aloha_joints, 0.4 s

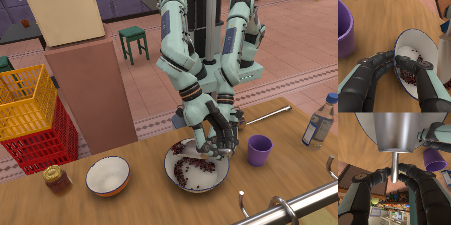R joints -3 33 -28 69 -137 -63 41, 776 -389 182, 49 25 -83, -52 85 -5, 14, tips 0 -19 176, 15 17 178, -15 19 178. L joints -56 67 -24 71 -14 16 153, 701 -335 55, 60 -38 -70, 3 -87 50, 0, tips 0 10 176, 15 -8 177, -15 -9 177. Torso joints 391. Camera 1137 -629 683, -74 20 -64, 33 94 -9
[-0.985, 1.166, -0.411, 1.245, -0.247, 0.283, 2.662, 0.00, 0.000, 0.010, 0.176, 0.015, -0.008, 0.177, -0.015, -0.009, 0.177, -0.050, 0.583, -0.497, 1.196, -2.383, -1.103, 0.721, 0.09, 0.000, -0.019, 0.176, 0.015, 0.017, 0.178, -0.015, 0.019, 0.178, 0.391]

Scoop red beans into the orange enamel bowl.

[-0.984, 1.166, -0.411, 1.247, -0.245, 0.278, 2.665, 0.00, 0.000, -0.017, 0.159, 0.015, 0.013, 0.166, -0.015, 0.010, 0.168, -0.084, 0.840, -0.565, 0.778, -2.441, -1.516, 1.106, 0.00, 0.000, 0.009, 0.163, 0.015, -0.008, 0.166, -0.015, -0.006, 0.167, 0.391]
